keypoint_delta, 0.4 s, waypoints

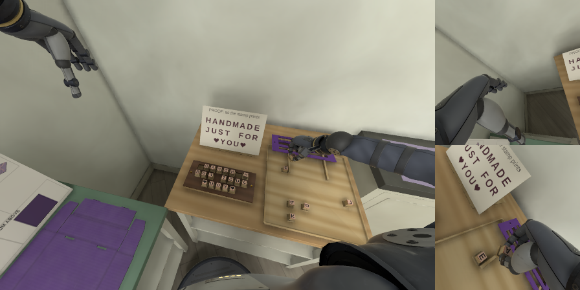R 323 578 422, 0 100 0, -31 0 95, 4, tips 15 33 124, 16 60 125, 7 44 67, -10 40 59, -21 40 53. L -300 190 357, 0 100 0, 21 0 -98, 96, tips 15 12 123, 21 -106 124, 4 -106 125, -13 -107 122, -28 -104 102. Base. Camera 665, 0 77 64, 100 0 0

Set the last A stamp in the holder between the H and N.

R450500490508500511492500489t502515494i502485495m500500496r500500498l500501498 L499499501 B500500500
